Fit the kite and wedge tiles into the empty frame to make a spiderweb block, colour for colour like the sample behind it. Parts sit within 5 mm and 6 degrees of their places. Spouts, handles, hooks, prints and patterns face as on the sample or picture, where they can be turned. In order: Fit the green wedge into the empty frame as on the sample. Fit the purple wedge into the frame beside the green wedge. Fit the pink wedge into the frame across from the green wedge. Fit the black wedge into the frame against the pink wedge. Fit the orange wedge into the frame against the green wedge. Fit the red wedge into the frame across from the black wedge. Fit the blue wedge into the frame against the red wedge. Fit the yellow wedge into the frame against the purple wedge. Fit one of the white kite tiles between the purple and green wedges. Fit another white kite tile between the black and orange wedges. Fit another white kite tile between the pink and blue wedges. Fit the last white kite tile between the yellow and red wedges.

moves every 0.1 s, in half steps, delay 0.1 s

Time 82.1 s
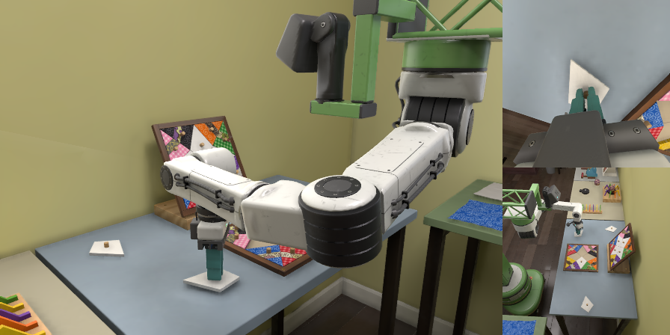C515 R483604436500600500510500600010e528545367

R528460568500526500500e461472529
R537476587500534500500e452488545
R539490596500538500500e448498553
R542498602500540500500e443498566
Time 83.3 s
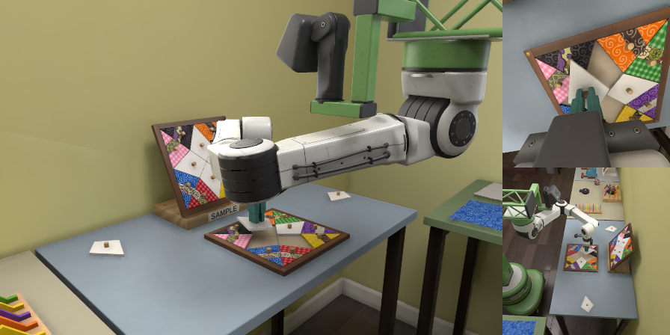C515 R507600494500600500579501562010e500542412

R516528539502516499500
R507520517
hold
hold
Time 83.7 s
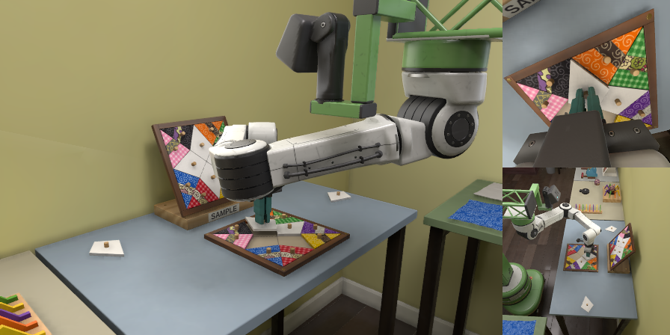C515 R509604500500600500583500556010e499544418

hold
R499502498
R499508498
R500512500
R502512499
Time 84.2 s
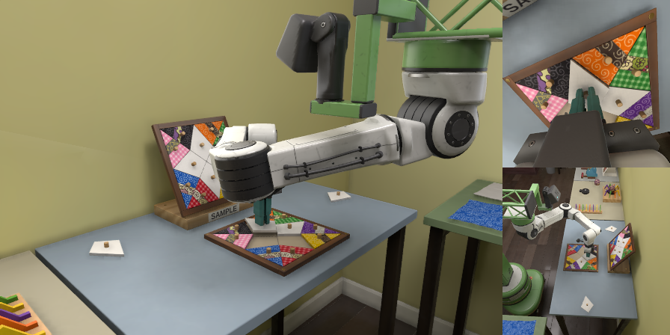C515 R509606500500600500583500556010e499545417

R502510499
R500510500
hold
hold
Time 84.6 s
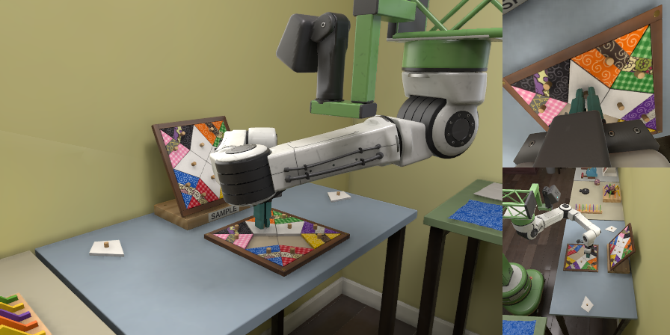C515 R509608500500600500583500556010e499547417

hold
R500500500500500500515
hold
hold
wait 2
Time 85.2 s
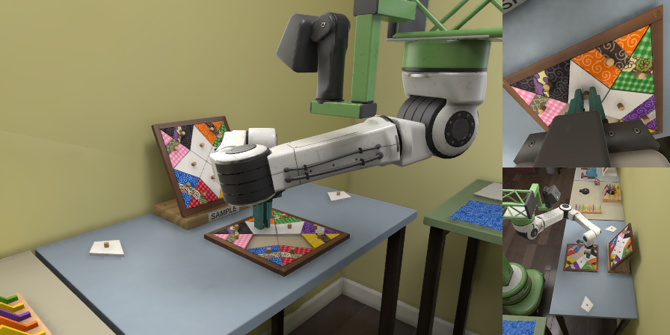C515 R509608500500600500583500556023e499547417

hold
hold
hold
R505478503
R512458511
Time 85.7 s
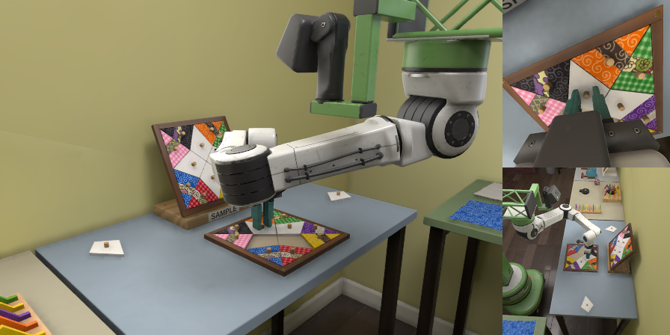C515 R509606500500600500583500556025e499546418

R533456535500498500500
R554466559500496500500e487484573
R570480577500494500500e488490596
R577492581500494500500e496500607
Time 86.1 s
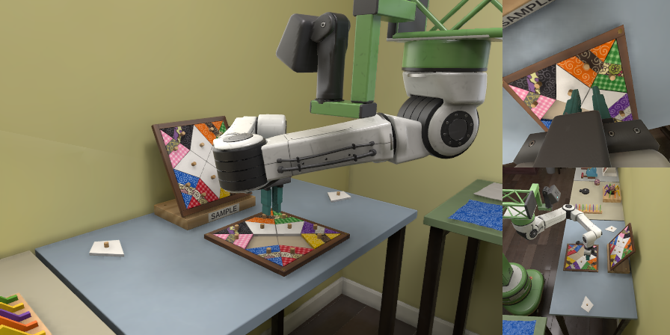C515 R519599511500600500581500558025e497543431

R578500583500494500500e503506609
R578500583500494500500e511506613
R580500585500494500500e517506610
R580500585501494502500e524504609
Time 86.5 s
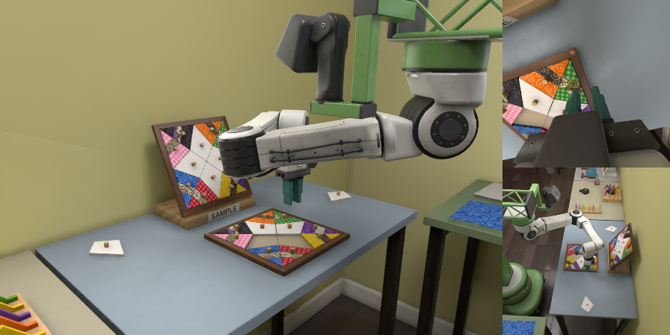C515 R536599528500600500578500562025e499544455

R578500586501494502500e531502608
R578500586500494500500e540502609
R580500585502494499500e546498604
R578498583502496499500
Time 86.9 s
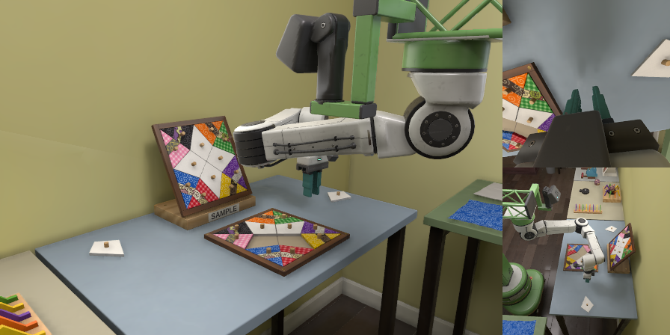C515 R552599547500600499576501565025e507544478

R578498583502496499500
R578500583500494500500
R576502580501494502500e567494585
R569506575503494500500e565492574
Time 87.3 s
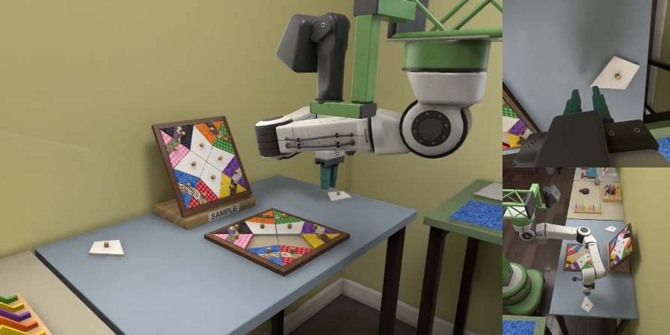C515 R569599564500600499573501568025e520544498

R550514557
R532522536
R515516517
hold
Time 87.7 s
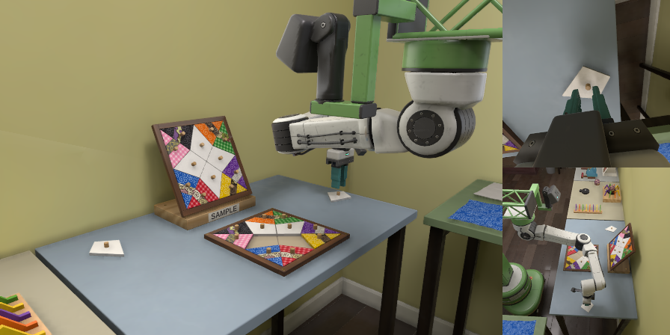C515 R577603573500600500572500569025e529544506

R500500500
hold
hold
R500510500
R498524501
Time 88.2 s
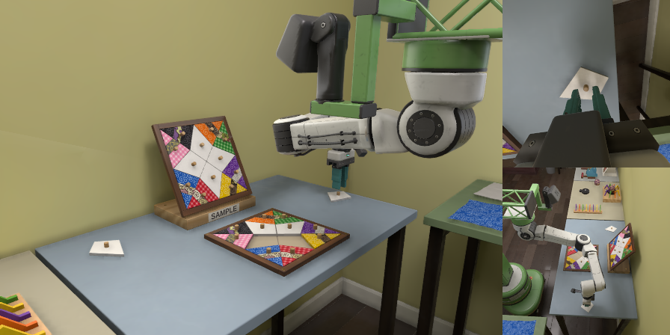C515 R577604573500600500572500569025e529545506

R498530501
R500526500
R502516499
hold
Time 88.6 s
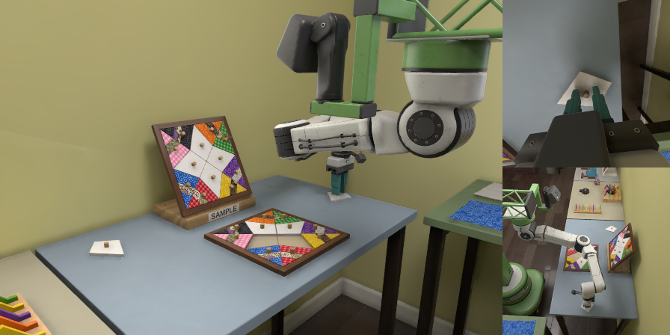C515 R577609573500600500572500569025e529548505

hold
R500498500500498500475
hold
hold
hold
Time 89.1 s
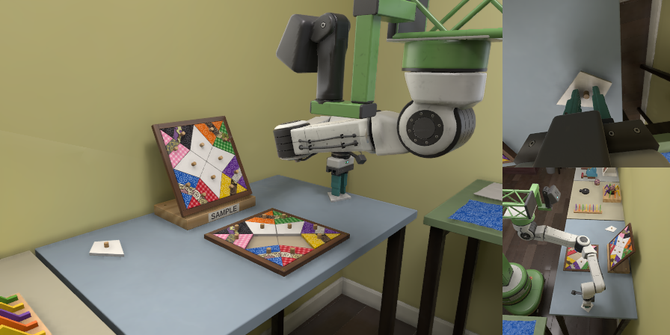C515 R577609573500600500571500570020e529548505

hold
hold
hold
hold
R499480498
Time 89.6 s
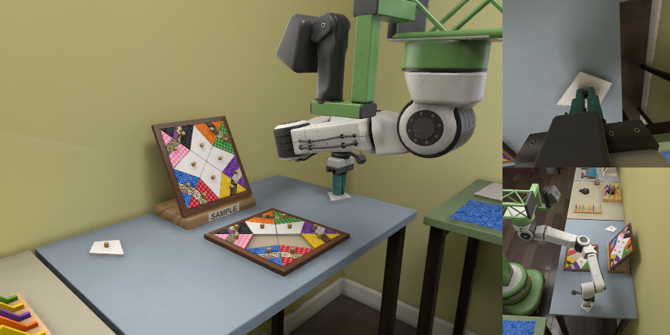C515 R577609573500600500571500570010e529548505

R495460491500502500500
R479450470e469472480
R461456446498504501500
R445472428498504501500
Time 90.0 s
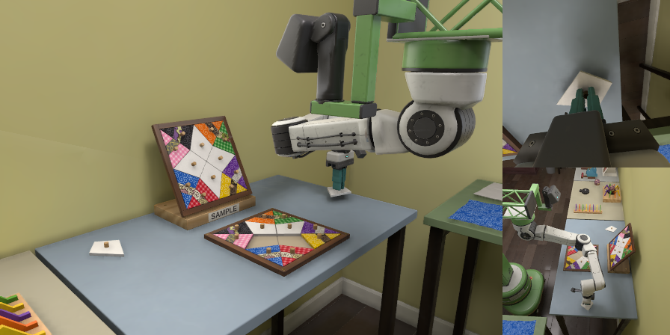C515 R574601569500600501572500569010e523544501

R440490417499506498500
R436498412499506498500e435502414
R435500411500506500500
R435500411498506501500
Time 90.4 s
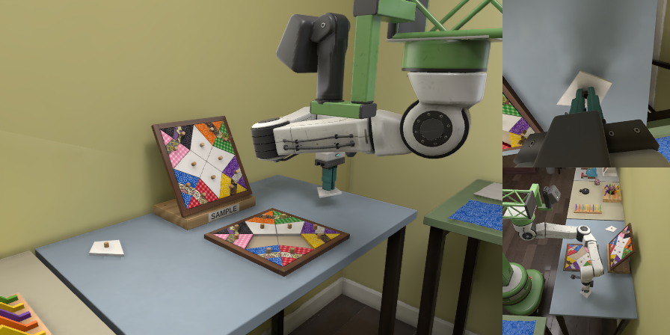C515 R561599552500600501575500566010e509544483

R435502411497506500500
R436500412497506500500e457498399
R436498412500506500500e463494394
R436498412500506500500e469496389
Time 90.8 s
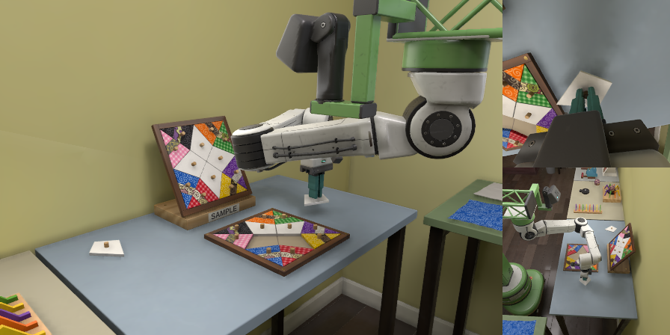C515 R547599533500600500578500563010e500545461

R436500412e477498389
R436500412498504501500e485496388
R436498412498506501500e492494388
R436500412499506498500e500492388
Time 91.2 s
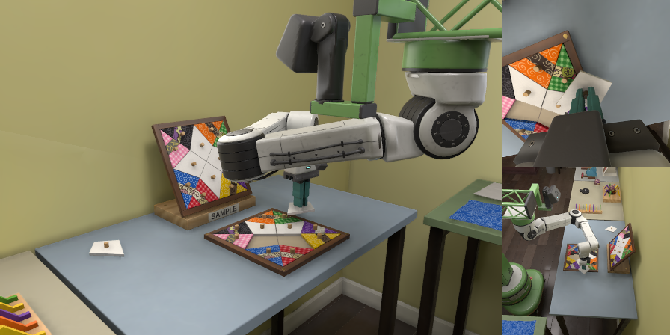C515 R534599514500600501580500560010e497544437

R436500412499506498500
R436498412500506500500
R436500412498506501500
R439504418498506501500e525488401
